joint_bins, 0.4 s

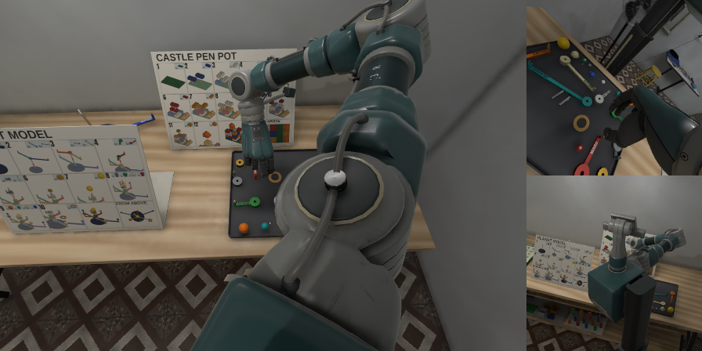R joints 70 88 -103 94 117 -81 -135, 273 -427 102, -1 0 -100, -65 76 1, 32, tips 15 23 124, 24 70 125, 6 70 125, -10 40 66, -21 39 60. Torso joints 749. Base. Head -62 58. Camera 84 -67 696, 25 -47 -85, -88 -47 0

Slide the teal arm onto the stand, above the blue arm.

126 129 127 132 122 126 121 86 128 128 128 128 128 128 128 128 128 128 128 128 128 128 128 128 128 128 128 128 128
